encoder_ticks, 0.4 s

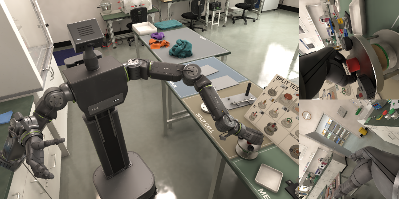R joints 16 54 19 142 48 -67 132, 476 -271 409, 69 73 4, 71 -65 -27, 81, tips 13 -10 103, 18 89 104, 3 90 105, -11 90 102, -24 88 86. L joints 88 49 -119 64 27 -52 38, 652 536 88, 1 82 -57, -100 1 0, 9, tips 13 -24 104, 13 -55 105, 5 -36 60, -8 -34 54, -18 -33 48. Torso joints 744. Base. Camera 936 -199 852, -70 39 -60, 54 84 -8
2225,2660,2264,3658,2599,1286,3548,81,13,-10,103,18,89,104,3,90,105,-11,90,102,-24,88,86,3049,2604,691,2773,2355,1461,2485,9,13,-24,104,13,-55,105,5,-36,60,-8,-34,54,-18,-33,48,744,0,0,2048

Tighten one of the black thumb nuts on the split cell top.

2224,2660,2264,3657,2599,1287,3547,81,13,-10,103,18,89,104,3,90,105,-11,90,102,-24,88,86,3061,2674,685,2841,2278,1580,2462,0,19,-64,81,21,-16,81,5,-37,56,-8,-33,50,-17,-33,46,744,0,0,2048
